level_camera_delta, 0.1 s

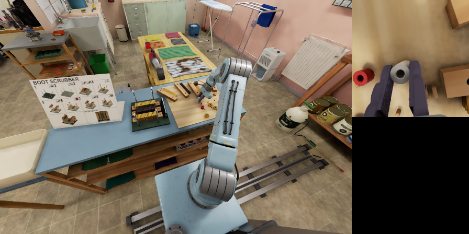R 167 619 673, -52 84 -18, -32 0 95, 21. Base. Head -19 52. Camera 665, 0 78 62, 100 0 0

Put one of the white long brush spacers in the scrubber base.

R500491500500500500479 B500500500
